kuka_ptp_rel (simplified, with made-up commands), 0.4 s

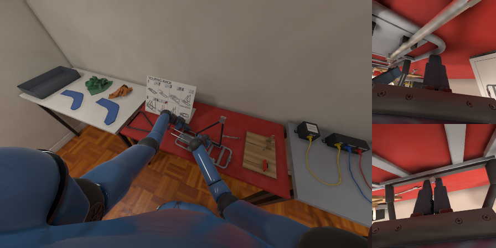R joints -32 13 80 -43 -72 68, 594 -68 36, 65 -37 -67, 50 87 0, 9. L joints 3 40 38 46 -75 -94, 669 88 28, 14 -69 -71, 98 18 1, 0. Torso joints 645. Base. Camera 102 12 805, 61 10 -78, 17 -99 0

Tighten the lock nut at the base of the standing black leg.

R: PTP_REL {A1 -1.55, A2 5.13, A3 -7.40, A4 -3.15, A5 -7.19, A6 10.41}
R: GRIP(23.8)
L: PTP_REL {A1 0.01, A2 -0.15, A3 0.33, A4 -0.03, A5 -0.12, A6 0.11}
L: GRIP(0.2)
